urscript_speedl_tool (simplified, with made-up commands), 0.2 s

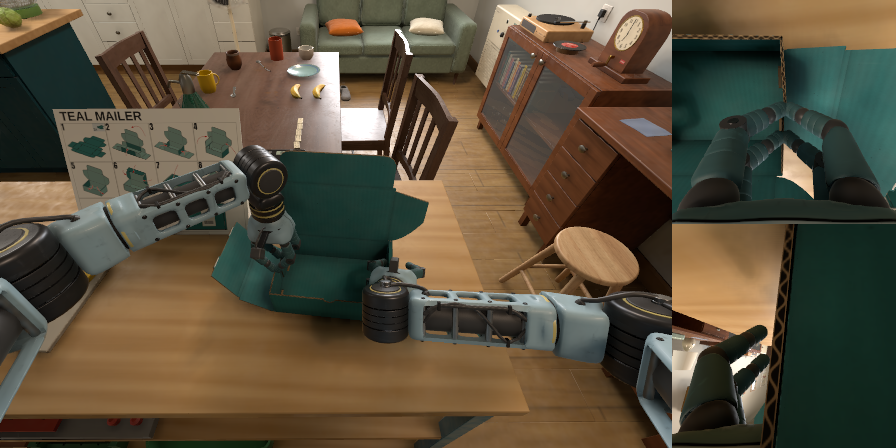R 127 544 368, 26 64 73, -96 12 24, 35, tips 19 -25 131, 19 27 131, -19 28 131, -19 -25 131. L -120 520 383, 0 100 -5, -99 1 12, 0, tips 17 6 130, 19 -3 129, -19 -6 129, -19 4 130. Base. Head 0 47. Camera 594, 0 73 68, 100 0 0

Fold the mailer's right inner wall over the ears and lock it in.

right: speedl(in_tool([0.026, -0.002, 0.023, 0.02, 0.00, 0.00]), a=5)
right: rq_move(210)
right: set_thumb([0.000, 0.000, 0.000])
right: set_index([0.000, -0.005, -0.005])
right: set_middle([0.000, -0.005, -0.001])
right: set_ring([0.000, 0.000, 0.000])
left: speedl(in_tool([0.000, 0.000, 0.000, 0.00, 0.00, 0.00]), a=5)
left: rq_move(255)
left: set_thumb([0.000, 0.000, 0.000])
left: set_index([0.000, 0.000, 0.000])
left: set_middle([0.000, 0.000, 0.000])
left: set_ring([0.000, 0.000, 0.000])
set_base([0.000, -0.001, 0.00])
set_head([0.00, 0.00])
